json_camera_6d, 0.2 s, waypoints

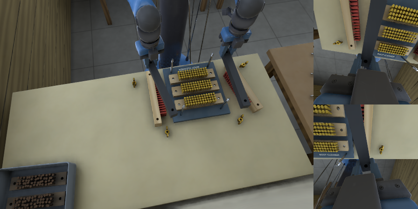R -25 -172 759, 0 39 92, -93 34 -14, 27. L 289 -217 765, 2 39 92, -99 16 -4, 27. Base. Camera 789, -1 -39 -92
{"right": {"position": [-0.025, -0.172, 0.759], "rotation": [0.369, 0.858, -0.358, -0.929, 0.340, -0.144], "gripper": 0.027}, "left": {"position": [0.289, -0.217, 0.765], "rotation": [0.161, 0.908, -0.387, -0.987, 0.157, -0.043], "gripper": 0.027}, "base": [0.000, 0.000, 0.000]}

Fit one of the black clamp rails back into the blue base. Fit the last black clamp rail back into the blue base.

{"right": {"position": [0.033, -0.185, 0.754], "rotation": [0.234, 0.897, -0.376, -0.972, 0.221, -0.076], "gripper": 0.000}, "left": {"position": [0.266, -0.221, 0.769], "rotation": [0.162, 0.908, -0.386, -0.987, 0.154, -0.051], "gripper": 0.000}, "base": [0.000, 0.000, 0.000]}
